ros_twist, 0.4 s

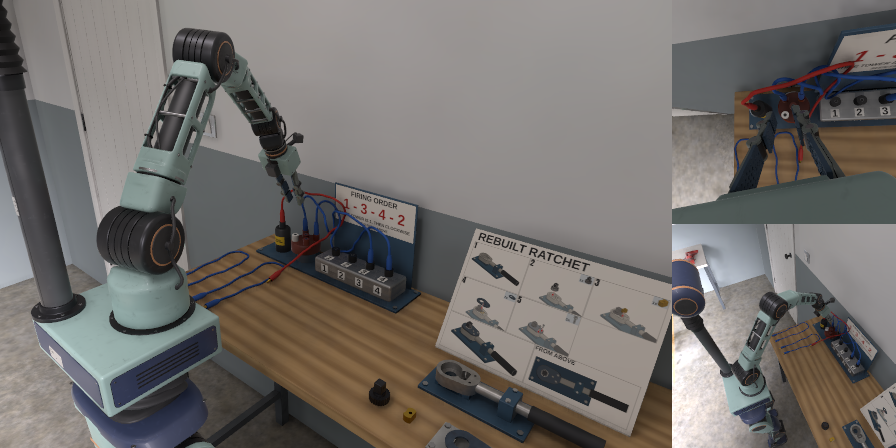R 635 237 232, 45 11 -88, 20 -98 -2, 29. Base. Camera -338 -742 737, 70 59 -40, 65 -76 1

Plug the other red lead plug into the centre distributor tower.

twist: {linear: {x: -0.134, y: -0.060, z: -0.107}, angular: {x: 0.11, y: 0.86, z: -0.07}}
gripper: {position: 0.038}
cmd_vel: {linear: {x: 0.000, y: 0.000}, angular: {z: 0.000}}
